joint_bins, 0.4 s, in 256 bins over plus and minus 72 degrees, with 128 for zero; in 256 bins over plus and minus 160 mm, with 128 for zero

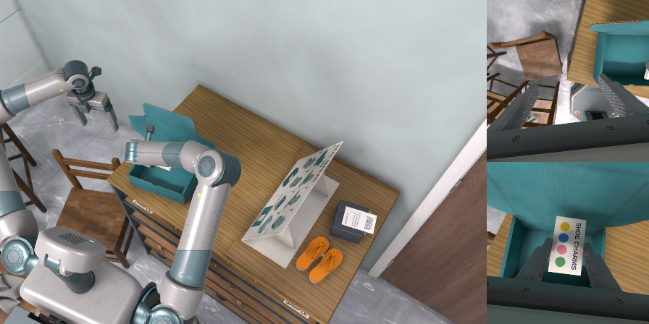R joints 124 2 -114 106 -95 66 -75, 608 81 164, 53 0 -85, 0 -100 1, 58. L joints 122 50 -101 97 -69 101 -122, 581 328 267, 0 0 -100, 19 -98 0, 110. Torso joints 645. Base. Camera -100 -523 1544, 49 21 -85, 39 -92 0

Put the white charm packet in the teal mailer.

116 121 119 127 113 124 141 111 128 128 128 128 128 128 128 220 128 128 128 128
